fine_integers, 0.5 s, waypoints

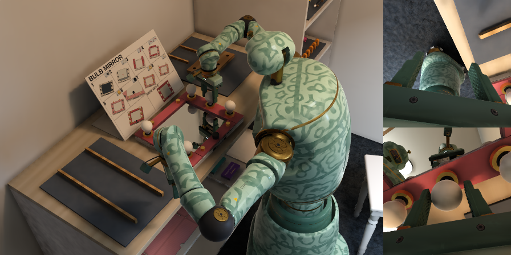R 421 -228 865, -1 0 -100, 82 -57 -1, 52. L 425 315 929, 1 0 -100, 49 -87 1, 72. Base. Camera 97 1177 2029, 21 -70 -68, -97 -24 -5
42090,-22820,86482,-27815,-14524,165,5183,42483,31456,92949,30325,7931,186,7202,0,0,0

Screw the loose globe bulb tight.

42046,-22814,86512,-14638,-27685,-6,5182,42429,31451,92937,30264,7995,164,7202,-2,17,1
